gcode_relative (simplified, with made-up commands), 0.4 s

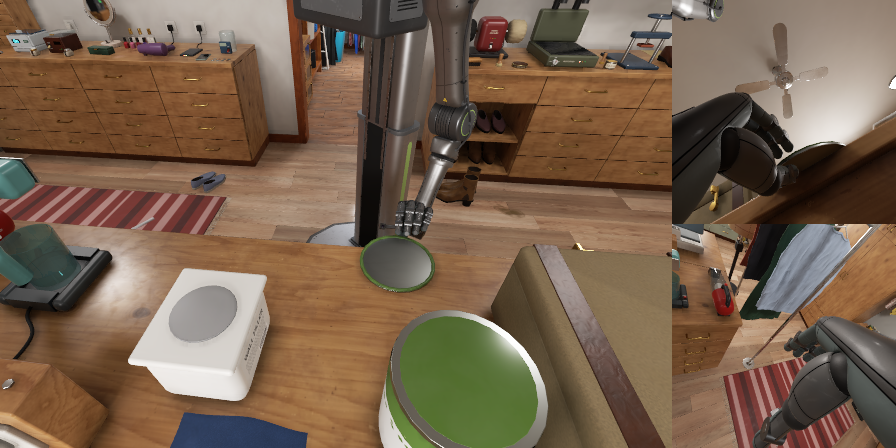R 567 -453 509, 0 0 -100, 100 0 0, 114, tips 18 -13 147, 25 124 148, 5 125 149, -15 125 145, -33 123 122. L 254 427 3, 81 57 10, 3 13 -99, 18, tips 17 -38 148, 25 -73 149, 5 -74 149, -15 -75 145, -33 -77 130. Camera 735 789 556, -46 -59 -66, -79 62 -1

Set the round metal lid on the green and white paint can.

T2 G91 G1 X8.1 Y5.8 Z0.0 A0.0 B0.0 C0.0 S18.4
